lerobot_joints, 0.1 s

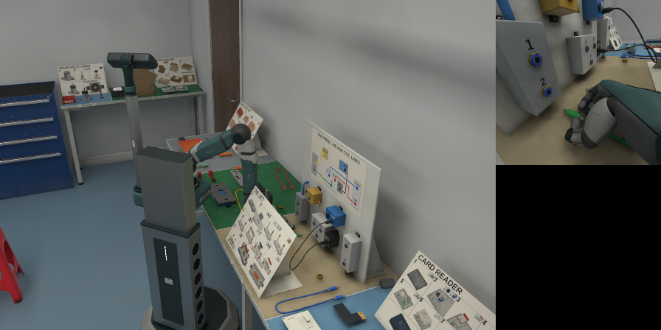R joints 80 50 128 -55 60, 192 -511 857, 61 -40 -69, -55 -83 0, 12, tips 17 28 106, 18 67 108, 6 44 74. Torso joints 667. Base. Camera -1511 -1055 2063, 82 37 -44, 41 -91 0
{"j1.pos": 79.5, "j2.pos": 49.6, "j3.pos": 128.3, "j4.pos": -54.9, "j5.pos": 60.3, "grip.pos": 13, "thumb_x.pos": 17.4, "thumb_y.pos": 27.8, "thumb_z.pos": 105.9, "index_x.pos": 17.8, "index_y.pos": 66.6, "index_z.pos": 107.6, "middle_x.pos": 6.0, "middle_y.pos": 43.6, "middle_z.pos": 74.5, "t1.pos": 666.9, "forward.pos": 0.0, "left.pos": 0.0, "turn_left.pos": 0.0}

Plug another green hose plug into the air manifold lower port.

{"j1.pos": 79.6, "j2.pos": 48.9, "j3.pos": 128.3, "j4.pos": -52.9, "j5.pos": 59.0, "grip.pos": 13, "thumb_x.pos": 17.5, "thumb_y.pos": 27.8, "thumb_z.pos": 105.9, "index_x.pos": 17.7, "index_y.pos": 66.6, "index_z.pos": 107.7, "middle_x.pos": 5.7, "middle_y.pos": 43.5, "middle_z.pos": 74.1, "t1.pos": 666.9, "forward.pos": 0.0, "left.pos": 0.0, "turn_left.pos": 0.0}
